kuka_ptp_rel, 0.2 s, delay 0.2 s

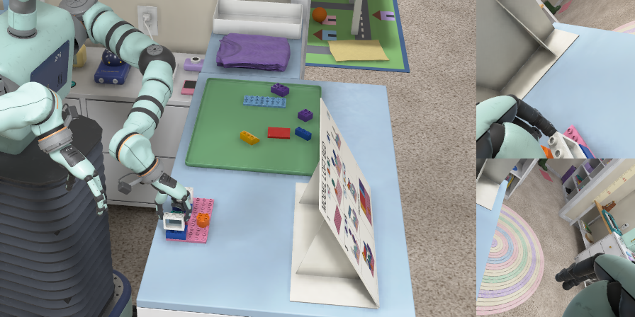R joints 112 117 -84 133 -126 91 -143, 413 -391 271, 0 0 -100, 93 -38 0, 81, tips 13 -10 103, 18 89 104, 3 90 105. L joints 103 -1 -84 64 87 -103 136, 507 -171 72, 0 0 -100, -98 -22 0, 29, tips 13 -10 104, 12 -64 105, 5 -38 53. Torso joints 201. Base. Camera 1026 -1397 1204, -23 77 -59, 95 31 3

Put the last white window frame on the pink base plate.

L: PTP_REL {A1 -0.03, A2 0.40, A3 -0.04, A4 0.51, A5 0.03, A6 -0.05, A7 0.12}
L: GRIP(13.1)
